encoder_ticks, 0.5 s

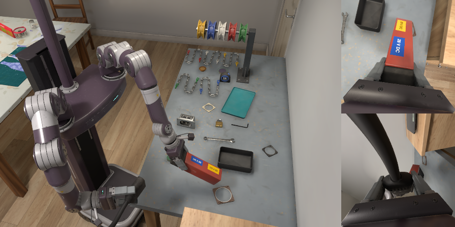R joints 43 57 49 77 -78 -90 -93, 463 -266 231, 82 57 0, -1 0 -100, 69. L joints -27 63 1 91 -70 18 -71, 549 10 172, 40 13 -91, 27 -96 -2, 64. Torso joints 822. Base. Camera 892 -668 1204, -37 62 -69, 88 48 -4
2538,2694,2605,2928,1163,1019,992,69,1736,2764,2059,3085,1252,2258,1239,64,822,0,0,2048

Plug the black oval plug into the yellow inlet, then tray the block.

2540,2691,2607,2930,1160,1018,987,60,1768,2701,1941,3123,1737,2347,719,53,823,0,0,2048
